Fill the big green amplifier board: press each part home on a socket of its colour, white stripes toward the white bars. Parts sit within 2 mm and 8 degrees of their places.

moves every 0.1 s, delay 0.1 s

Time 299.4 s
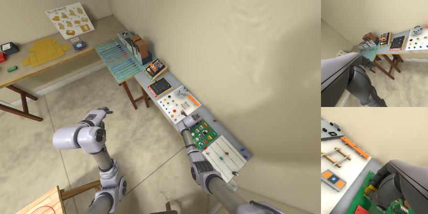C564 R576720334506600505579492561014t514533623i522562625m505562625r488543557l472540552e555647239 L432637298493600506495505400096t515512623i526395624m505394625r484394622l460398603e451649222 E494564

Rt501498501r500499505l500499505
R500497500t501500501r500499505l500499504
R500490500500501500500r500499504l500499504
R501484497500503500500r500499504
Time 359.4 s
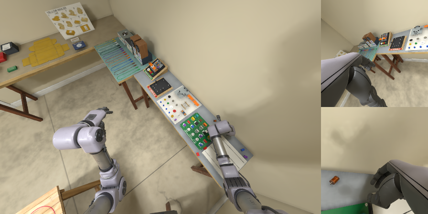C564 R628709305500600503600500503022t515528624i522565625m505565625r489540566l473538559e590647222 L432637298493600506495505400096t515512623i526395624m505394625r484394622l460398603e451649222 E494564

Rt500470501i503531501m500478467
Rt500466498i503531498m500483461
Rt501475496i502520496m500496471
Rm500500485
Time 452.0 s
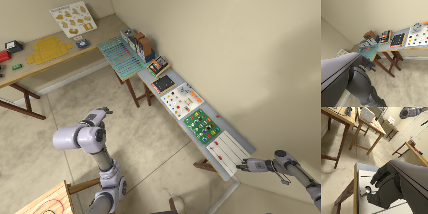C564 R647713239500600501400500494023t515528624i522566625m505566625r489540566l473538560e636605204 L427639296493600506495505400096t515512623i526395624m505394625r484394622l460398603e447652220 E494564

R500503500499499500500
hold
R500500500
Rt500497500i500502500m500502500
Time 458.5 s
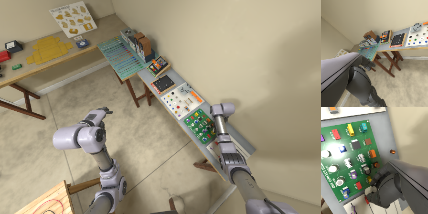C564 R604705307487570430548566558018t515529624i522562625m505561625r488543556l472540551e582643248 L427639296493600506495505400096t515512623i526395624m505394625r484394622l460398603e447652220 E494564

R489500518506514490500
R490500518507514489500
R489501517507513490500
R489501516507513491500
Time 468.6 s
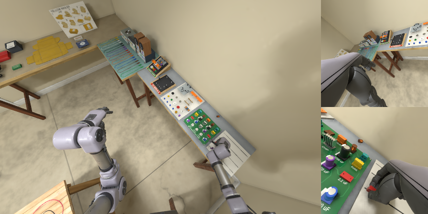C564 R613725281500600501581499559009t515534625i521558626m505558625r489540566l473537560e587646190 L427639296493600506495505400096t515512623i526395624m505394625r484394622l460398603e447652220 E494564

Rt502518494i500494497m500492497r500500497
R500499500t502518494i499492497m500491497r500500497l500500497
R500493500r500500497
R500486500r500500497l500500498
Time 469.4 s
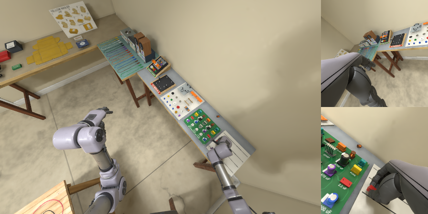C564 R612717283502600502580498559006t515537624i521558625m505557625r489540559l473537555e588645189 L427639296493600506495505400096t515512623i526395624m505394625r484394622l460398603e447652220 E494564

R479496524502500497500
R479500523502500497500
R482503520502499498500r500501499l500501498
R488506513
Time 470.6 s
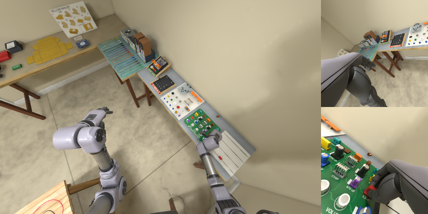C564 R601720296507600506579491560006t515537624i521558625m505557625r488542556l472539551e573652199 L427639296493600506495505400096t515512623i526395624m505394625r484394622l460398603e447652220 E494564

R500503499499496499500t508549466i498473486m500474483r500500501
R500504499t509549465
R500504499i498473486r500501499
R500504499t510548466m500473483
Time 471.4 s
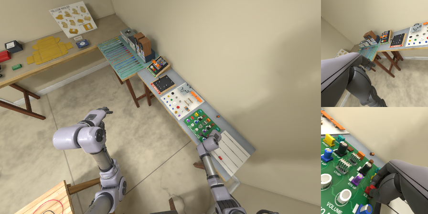C564 R601723295508600505576491564004t514539623i521558625m505557625r488543556l472540551e573652199 L427639296493600506495506400096t515512623i526395624m505394625r484394622l460398603e447652220 E494564

R498514495
R498514495
R498515494
hold
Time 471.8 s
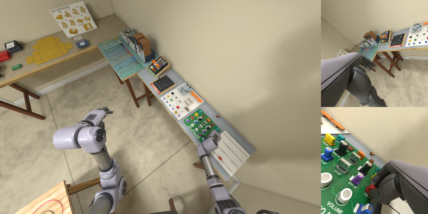C564 R600724295508599506576490564004t514539623i521558625m505557625r488543556l472540551e573652199 L427640296493600506495506400096t515512623i526395624m505394625r484394622l460398603e447652220 E494564

hold
R498512495
R498509496
R499506497
R499503498
R500500499
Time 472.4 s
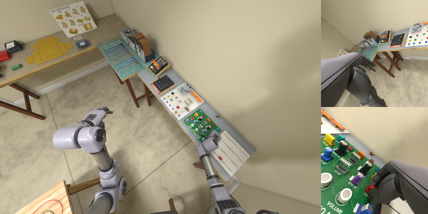C564 R600723295508600505576491564004t514539623i521558625m505557625r488543556l472540551e573652199 L427639296493600506495505400096t515512623i526395624m505394625r484394622l460398603e447652220 E494564

R500497500
hold
hold
Rt507539477i498478490m500479488
Rt502515495i499492498m500492497
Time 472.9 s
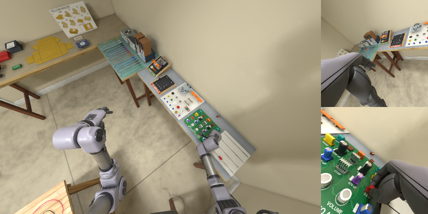C564 R601723295507600505576491564004t514539623i521558625m505557626r488543556l472540551e574652199 L427639296493600506495505400096t515512623i526395624m505394625r484394622l460398603e447652220 E494564

Rt500499500i500501500m500499500
Rm500501500
Rt500500499
Rt500500499i500500499m500500499
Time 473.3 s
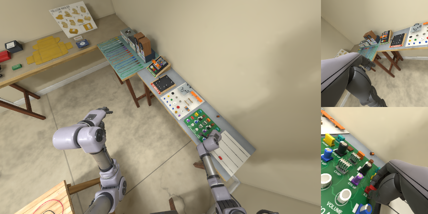C564 R601722295507600505576491564009t514536624i522561626m505560627r488543556l472540551e574652199 L427639296493600506495505400096t515512623i526395624m505394625r484394622l460398603e447652220 E494564

Rt500498499i500502499m500502499
Rt500493500i501506500m500506499r500499503l500499502
R500500500t500492501i501507500m500506499r500498506l500498505
Rt501495501i500504500m500503500r500497507l501498506
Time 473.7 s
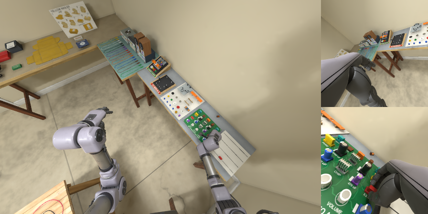C564 R600722295507600505576491564017t514532623i522565625m505563625r488542558l472539553e574652199 L427639296493600506495505400096t515512623i526395624m505394625r484394622l460398603e447652220 E494564

R500499500i500500501r500498506
R500493500i500498500r500499504l500500503
R501487499l500500502
R502484496
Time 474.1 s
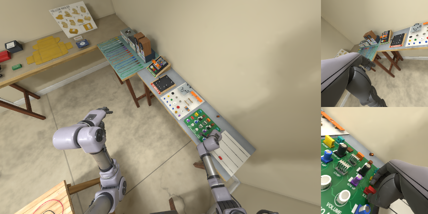C564 R601719295507600505576491564022t515528624i522565625m505565625r489540565l473538559e574651198 L427639296493600506495505400096t515512623i526395624m505394625r484394622l460398603e447652220 E494564

R504485490499501501500r500500501
R507488482
R510492473499501501500
R512496464499502502500
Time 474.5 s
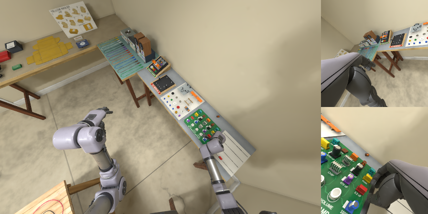C564 R603714287506600503577493563022t515528624i522565625m505565625r489540566l473538559e579648190 L427639296493600506495505400096t515512623i526395624m505394625r484394622l460398603e447652220 E494564

R515497459499502502500
R517499455499501502500
R517500454499501502500
R515501457499502502500
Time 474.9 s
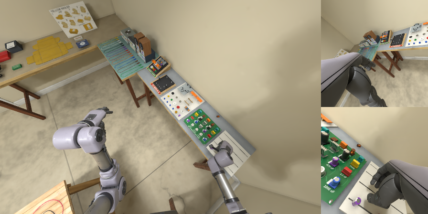C564 R611713268503600502579496562022t515528624i522565625m505565625r489540566l473538559e591638174 L427639296493600506495505400096t515512623i526395624m505394625r484394622l460398603e447652220 E494564

R513501462499502502500
R511503469
R510504475499501501500
R506507484499501501500
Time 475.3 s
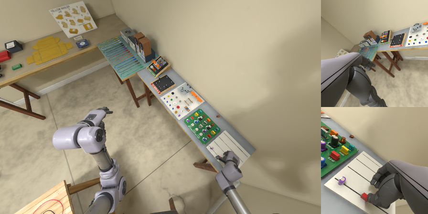C564 R615714255501600501580499560022t515528624i522565625m505565625r489540566l473538559e597630167 L427639296493600506495505400096t515512623i526395624m505394625r484394622l460398603e447652220 E494564

R503508492
R501506497
R500502499
hold
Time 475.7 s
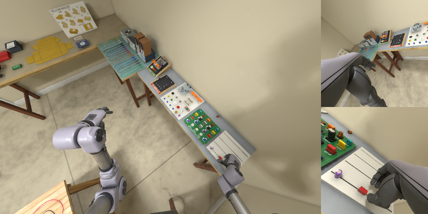C564 R617717251500600500580500560022t515528624i522565625m505565625r489540566l473538559e599628165 L427639296493600506495505400096t515512623i526395624m505394625r484394622l460398603e447652220 E494564

hold
R498499504500502500500
R495499508500503501500
R495503508500503501500
R497508505500503500500
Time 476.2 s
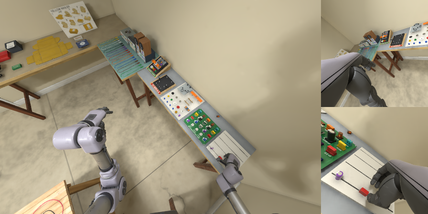C564 R615716253499600500582500557022t515528624i522565625m505565625r489540566l473538559e596630167 L427639296493600506495505400096t515512623i526395624m505394625r484394622l460398603e447652220 E494564

R499514502
R499517500
R500515500
R500512500
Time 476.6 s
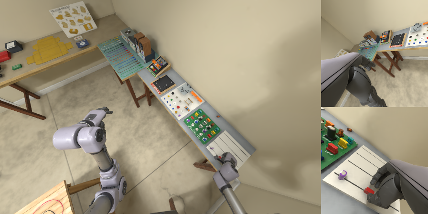C564 R615723254500600500583500556022t515528624i522565625m505565625r489540566l473538559e592634169 L427639296493600506495505400096t515512623i526395624m505394625r484394622l460398603e447652220 E494564

R500507500
hold
hold
Ri500499500m500498500
Rt500504500i500496500m500495500
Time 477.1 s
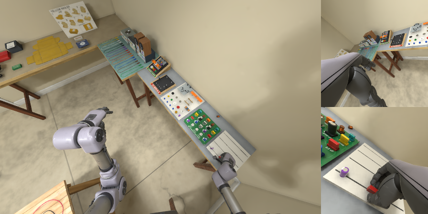C564 R614725254500600500583500556022t515528624i522565625m505565625r489540566l473538559e591635170 L427639296493600506495505400096t515512623i526395624m505394625r484394622l460398603e447652220 E494564

Rm500495499
Rt500504500i500496500m500494499
Rt500503500i500496500m500495500
Rt500503500i500496500
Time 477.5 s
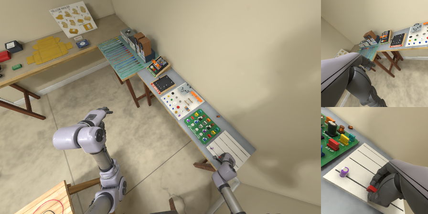C564 R614725254500600500583500556013t515532624i522561625m505559625r489540566l473538559e591635170 L427639296493600506495505400096t515512623i526395624m505394625r484394622l460398603e447652220 E494564

Rt500503500i500496500m500501500
Rt500499500i500496500
Rt500501500i500499500m500498500
Rt501507498i500497499m500495499r500500499l500500499
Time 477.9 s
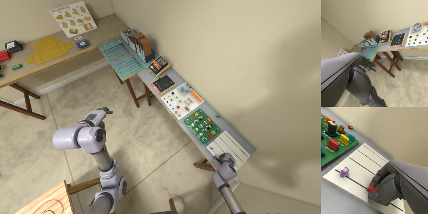C564 R615725254500600500583500556010t515533624i521557626m505559625r489540566l473538559e591635170 L427639296493600506495505400096t515512623i526395624m505394625r484394622l460398603e447652220 E494564

Rt502515495i500495497m500492497r500500497l500500497
Rt502517494i499493497m500491496
R500499500i499492497r500500497l500500498
R500493500m500491496r500500497l500500498
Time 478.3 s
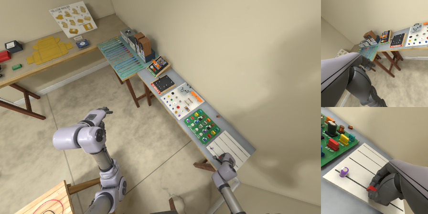C564 R615725254500600500583500556006t515536624i521557625m505557625r489540563l473538556e591635170 L427639296493600506495505400096t515512623i526395624m505394625r484394622l460398603e447652220 E494564

R500486500r500500497l500500498
R499479502t501515495r500500497l500500498
R497475505
R493477512500499499500r500501497l500501498
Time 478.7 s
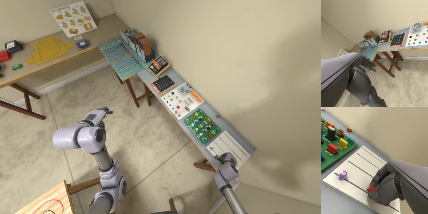C564 R614718255500600501583500556006t515536624i521557625m505556625r489540559l473538554e595632168 L427639296493600506495505400096t515512623i526395624m505394625r484394622l460398603e447652220 E494564

R489482520
R484486530
R481489538501499499500r500501499l500501498
R478493542
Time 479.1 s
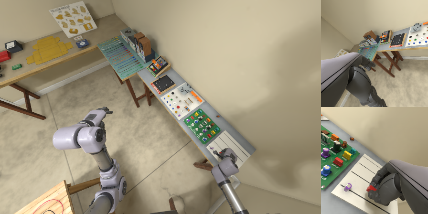C564 R610711263501600501583499556006t515536624i521557625m505556625r488541557l473539553e592636171 L427639296493600506495505400096t515512623i526395624m505394625r484394622l460398603e447652220 E494564

R476495545500499499500
R475496547r500501499l500501500
R476497546501499499500
R476498545
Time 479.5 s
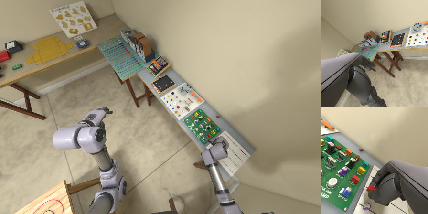C564 R600708282502600501582498557006t515536624i521557625m505556625r488542556l472540551e577648186 L427639296493600506495506400096t515512623i526395624m505394625r484394622l460398603e447652220 E494564

R476500545
R476500546501499499500
R476500545
R476502545
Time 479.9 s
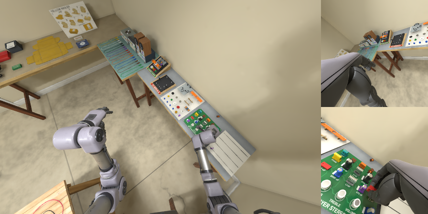C564 R588708305504600502581496559006t515536624i521557625m505556625r488543556l472540551e561654210 L427639296493600506495506400096t515512623i526395624m505394625r484394622l460398603e447652220 E494564

R476502546501499499500
R478503543
R479506540501499499500
R481508535
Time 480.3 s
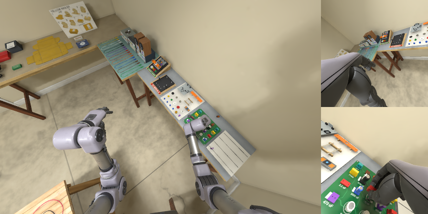C564 R579709322505600503580495559006t515536624i521557625m505556625r488543556l472540551e554653225 L427639296493600506495506400096t515512623i526395624m505394625r484394622l460398603e447652220 E494564

R486511526500499500500
R490516518
R495518510501499500500
R498518503
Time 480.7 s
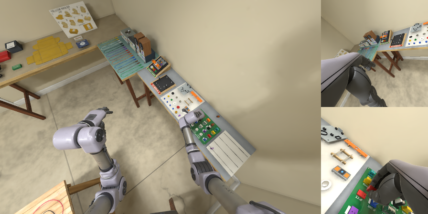C564 R571715335505600503580494560006t515536624i521557625m505556625r488543556l472540551e550649239 L427639296493600506495506400096t515512623i526395624m505394625r484394622l460398603e447652220 E494564

R500515500
R500508501
hold
hold
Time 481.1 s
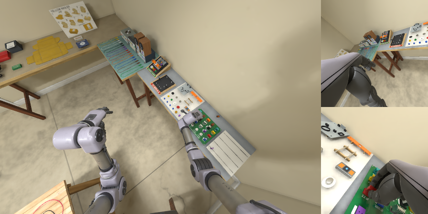C564 R571720336505600504579493561006t515536624i521557625m505556625r488543556l472540551e550649241 L427639296493600506495505400096t515512623i526395624m505394625r484394622l460398603e447652220 E494564

hold
R501502499t503528488i499485494m500485492r500500501
R501504499501499501500t506543474i498476488m500477485l500499501
R501504499t508548468i498473486m500474483
R501503500t508548467i498472485m500473482l500500499
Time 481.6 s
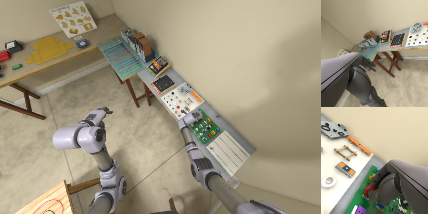C564 R571721336505600505579494561005t515537624i521557625m505556625r488543556l472540551e551649240 L427639296493600506495505400096t515512623i526395624m505394625r484394622l460398603e447652220 E494564

R500503500l500501499
R500503500r500500499
R500506499
R500509498
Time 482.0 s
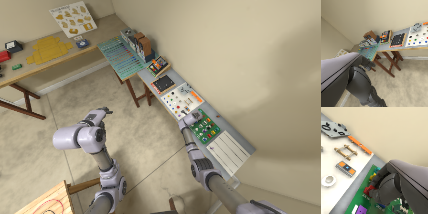C564 R572722336504600505579494561004t514538623i521557625m505556625r488543556l472540551e551649241 L427639296493600506495505400096t515512623i526395624m505394625r484394622l460398603e447652220 E494564

R499512496
R499514495
R499517494
R499520493
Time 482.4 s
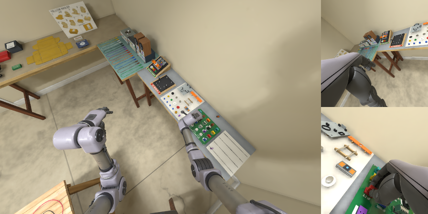C564 R572722336505600506579493561004t513538623i521557625m505556625r488543556l472540551e551649241 L427640296493600506495506400096t515512623i526395624m505394625r484394622l460398603e447652220 E494564

hold
R498519492498500501500
hold
hold
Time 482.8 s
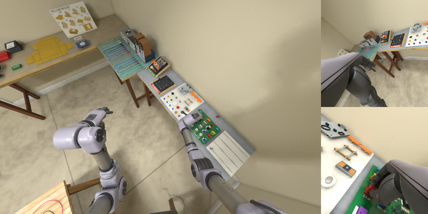C564 R572723336505600506579493561004t513538622i521557625m505557625r488543556l472540551e551649241 L427640296493600506495506400096t515512623i526395624m505394625r484394622l460398603e447652220 E494564

R498516493
R499513494
R499510495
R499507496
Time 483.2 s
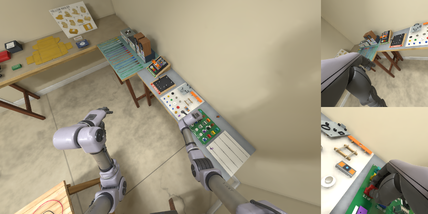C564 R572722336504600505579494561004t513538623i521557625m505557625r488543556l472540551e551649241 L427639296493600506495506400096t515512623i526395624m505394625r484394622l460398603e447652220 E494564

R499504497
R500501498
R500498499
R500496500
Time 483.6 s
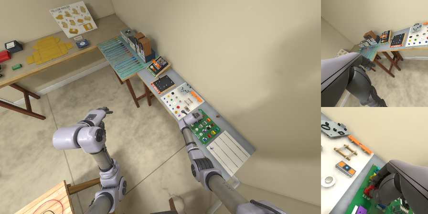C564 R572721336504600505579494561004t513538623i521557625m505557626r488543556l472540551e551649241 L427639296493600506495505400096t515512623i526395624m505394625r484394622l460398603e447652220 E494564

R500497500
R500498501
hold
hold
R499501500502502497500
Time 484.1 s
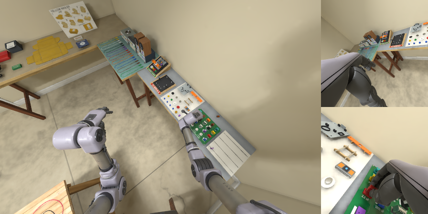C564 R572721336504600504579494561004t513538623i521557625m505557626r488543556l472540551e551649241 L427639296493600506495505400096t515512623i526395624m505394625r484394622l460398603e447652220 E494564

R498501500505504493500
R496502499506504492500
R497502499505504493500
R499502500
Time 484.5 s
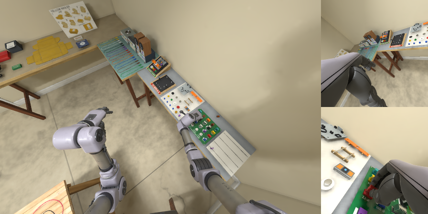C564 R571721336514599511581483556004t513538623i521557625m505557626r488543556l472540551e549649241 L427639296493600506495505400096t515512623i526395624m505394625r484394622l460398603e447652220 E494564

R500503500501501498500
R500504499
R500504499500500500500
R501506499
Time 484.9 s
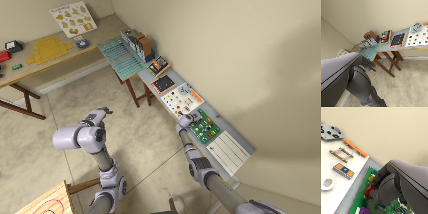C564 R571722336517598512581479555004t513538623i521557625m505557626r488543556l472540551e548648242 L427639296493600506495505400096t515512623i526395624m505394625r484394622l460398603e447652220 E494564

R500509498
R500510497
R500512496
hold
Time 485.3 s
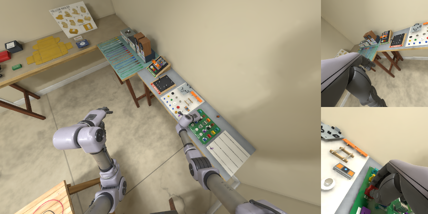C564 R571723336517598512581479554004t512538622i521557625m505557626r488543556l472540551e548648242 L427639296493600506495506400096t515512623i526395624m505394625r484394622l460398603e447652220 E494564

R501512496
hold
hold
R500512496
R500514495
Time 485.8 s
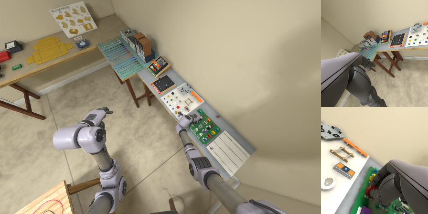C564 R571723336517598513581479554004t512538622i521557625m505557626r488543556l472540551e548648242 L427639296493600506495506400096t515512623i526395624m505394625r484394622l460398603e447652220 E494564

R501515495
R501516494
R501516494
R501517494
